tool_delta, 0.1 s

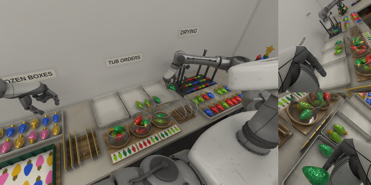R 256 572 810, 27 95 15, -84 31 -44, 22, tips 14 23 134, 16 74 135, 7 48 68, -11 46 61. L -358 372 367, 11 99 13, -65 17 -74, 28, tips 14 -21 134, 17 -81 136, 7 -47 80, -11 -44 71. Base. Camera 685, 1 62 78, 100 -2 0

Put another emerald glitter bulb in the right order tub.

R527517451493501499485t501512498i502489497m500500499r501501500 L500500500t499500500m500500499r500500500 B500500500
